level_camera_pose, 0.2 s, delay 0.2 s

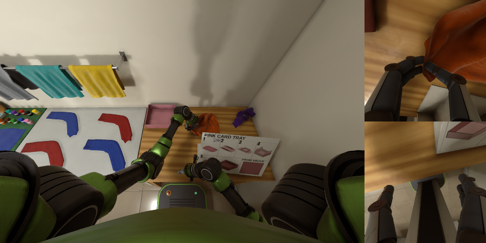R 51 760 118, 0 100 0, 99 0 -17, 126, tips 0 -75 146, 12 74 147, -12 74 147. L 68 812 457, 1 100 1, 99 -1 14, 0, tips 0 8 142, 12 -8 144, -12 -9 145. Base. Head 0 57. Camera 869, 0 84 54, 100 0 0
R513690279500600500599500483126t500500500i500500500m500500500 L517703364501600501599499514000t500500500i500500500m500500500 B500500500 E500500

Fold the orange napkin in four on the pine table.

L499702356500600500597500525000t500486493i500510495m500512495
